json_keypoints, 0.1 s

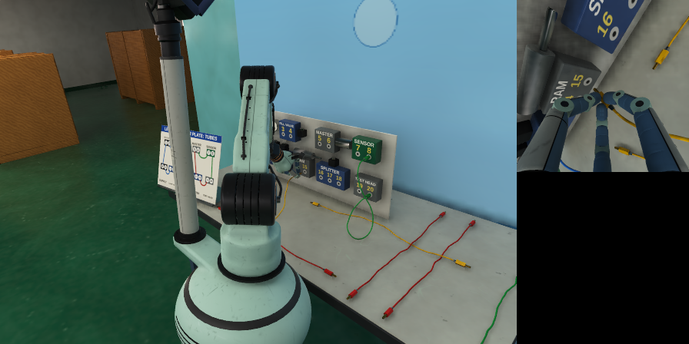R 545 388 119, 68 0 -73, -73 -1 -68, 6, tips 0 -12 147, 10 4 145, -10 4 145. Base. Camera -413 -542 738, 57 71 -41, 76 -65 -7
{"arm": {"points": [463.6, 387.4, 207.2, 554.8, 387.7, 128.1, 535.5, 387.4, 110.3], "thumb": [0.0, -11.8, 146.7], "index": [9.9, 3.5, 145.1], "middle": [-10.2, 4.1, 144.9]}, "base": [0.0, 0.0, 0.000]}

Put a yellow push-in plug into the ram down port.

{"arm": {"points": [466.3, 386.8, 204.0, 555.4, 387.2, 123.0, 540.8, 387.1, 109.4], "thumb": [0.0, -12.1, 146.7], "index": [0.5, 2.1, 140.4], "middle": [-0.9, 3.3, 140.5]}, "base": [0.0, 0.1, 0.000]}
